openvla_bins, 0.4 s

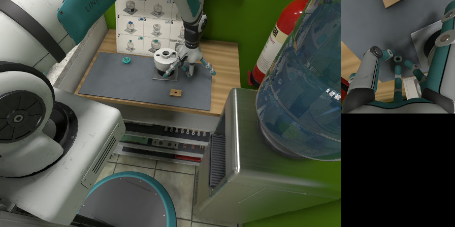R 84 -201 929, -2 55 83, -10 -83 55, 32, tips 0 -24 147, 113 -37 129, 14 20 147, -14 20 147, -112 -36 130. Base. Camera 704, 2 -55 -83

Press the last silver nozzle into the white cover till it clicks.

128 133 135 128 128 128 53 128 128 128 128 128 128 128 128 128 128 128 128 128 128 128 128 128 128
